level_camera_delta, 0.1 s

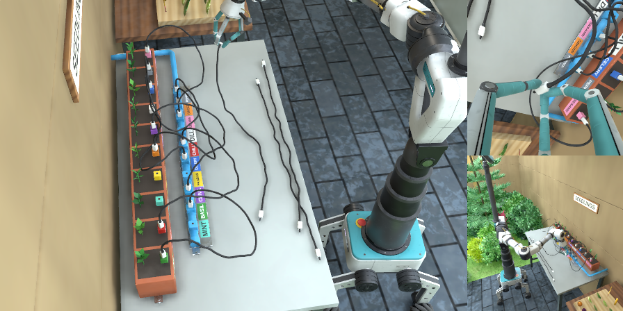R -50 1277 1528, -30 95 -3, -94 -30 -14, 10, tips 0 -13 198, -6 7 193, -11 5 198. Base. Camera 2294, 0 78 62, 100 0 0

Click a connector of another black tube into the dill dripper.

R470493444478517512532t499530487i479477484m539480477 B500500500
